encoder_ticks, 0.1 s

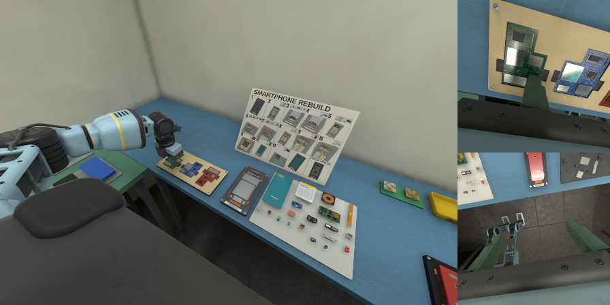R joints 21 117 14 124 120 -86 36, 333 -386 1141, 0 0 -100, 0 -100 0, 110. L joints 82 67 -76 84 80 -76 14, 478 492 845, 1 1 -100, -5 -100 -1, 0. Torso joints 458. Base. Head 29 43. Camera 152 38 1379, 64 35 -68, 48 -88 0
2291,3380,2204,3463,3417,1066,2462,110,2977,2815,1183,3005,2960,1180,2202,0,458,0,0,2048,2373,2537

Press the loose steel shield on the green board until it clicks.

2300,3378,2203,3464,3418,1062,2462,110,2987,2824,1191,3022,2963,1159,2207,0,457,0,0,2048,2373,2537
